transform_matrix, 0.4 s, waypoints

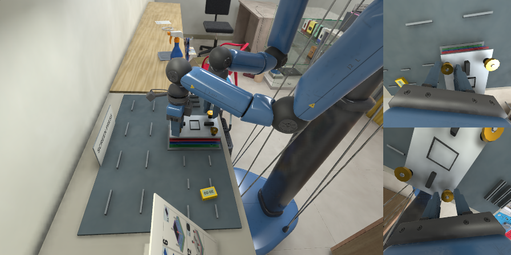R 324 -68 104, 0 0 -100, 65 -76 0, 36. L 459 32 105, 0 1 -100, -29 -96 -1, 36. Base. Camera 470 555 593, -9 -73 -68, -100 6 6
right matrix: 0.756 0.655 0.002 0.324 0.655 -0.756 -0.003 -0.068 0.000 0.003 -1.000 0.104; gripper: 0.036
left matrix: 0.956 -0.293 0.001 0.459 -0.293 -0.956 0.005 0.032 0.000 -0.006 -1.000 0.105; gripper: 0.036
base: 0.000 0.000 0.000

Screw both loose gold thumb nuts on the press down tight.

right matrix: 0.249 0.968 0.003 0.324 0.968 -0.249 -0.001 -0.068 0.000 0.003 -1.000 0.104
left matrix: 0.949 0.315 0.003 0.457 0.315 -0.949 0.000 0.033 0.003 0.001 -1.000 0.105
